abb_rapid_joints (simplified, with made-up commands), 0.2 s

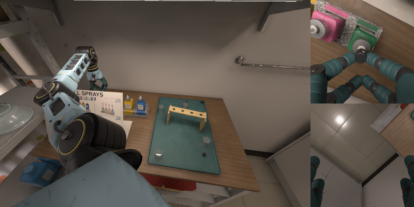R joints 123 31 -108 71 -63 99 128, 536 -189 354, 0 0 -100, 0 100 0, 112, tips 19 -66 131, 19 66 131, -19 66 131, -19 -66 131. L joints 120 112 -100 59 -107 99 109, 169 756 162, 2 -2 -100, -95 30 -2, 10, tips 18 11 131, 19 -15 131, -19 -5 130, -19 6 130. Torso joints 719. Base. Head 55 43. Camera 100 70 604, 42 60 -68, 82 -58 0
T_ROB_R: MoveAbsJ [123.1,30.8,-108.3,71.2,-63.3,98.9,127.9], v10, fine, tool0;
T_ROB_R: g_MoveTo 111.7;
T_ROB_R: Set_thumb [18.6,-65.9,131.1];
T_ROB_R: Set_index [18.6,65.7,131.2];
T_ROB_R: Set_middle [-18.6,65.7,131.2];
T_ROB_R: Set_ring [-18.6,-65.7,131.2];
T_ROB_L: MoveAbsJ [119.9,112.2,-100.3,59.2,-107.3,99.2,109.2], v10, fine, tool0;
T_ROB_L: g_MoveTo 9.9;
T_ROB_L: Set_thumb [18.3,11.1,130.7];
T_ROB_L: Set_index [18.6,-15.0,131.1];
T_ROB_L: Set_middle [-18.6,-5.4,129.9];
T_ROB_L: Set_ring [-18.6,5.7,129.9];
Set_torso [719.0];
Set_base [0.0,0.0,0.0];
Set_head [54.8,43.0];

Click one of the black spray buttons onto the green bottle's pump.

T_ROB_L: MoveAbsJ [120.1,112.1,-101.3,58.5,-106.5,98.5,109.4], v20, fine, tool0;
T_ROB_L: g_MoveTo 0.0;
T_ROB_L: Set_thumb [18.2,-1.9,124.7];
T_ROB_L: Set_index [18.6,9.0,119.1];
T_ROB_L: Set_middle [-18.6,12.6,119.9];
T_ROB_L: Set_ring [-18.6,-12.3,119.9];
Set_base [0.0,0.1,0.0];
